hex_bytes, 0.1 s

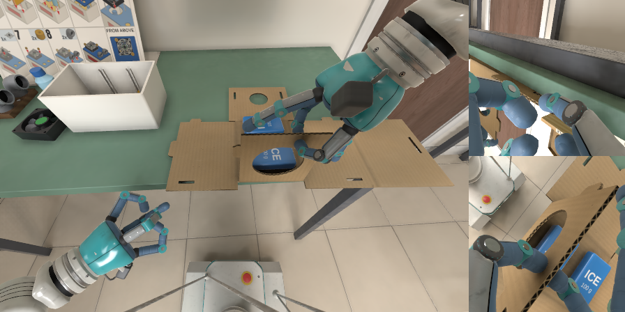R 88 205 171, -47 89 0, -1 -1 100, 0, tips 0 -9 109, 77 0 122, 0 5 107, -85 0 118. L -136 341 122, 67 18 72, -53 80 29, 6, tips 0 0 123, 19 0 91, 0 -19 91, -19 0 91. Base. Head 0 54. Camera 323, 0 81 58, 100 0 0

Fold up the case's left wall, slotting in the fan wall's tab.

800800800800800800FFF8008008008008008008008008008008008007B1800871800800800F3C800800800800800800800800800800800800800800800800800
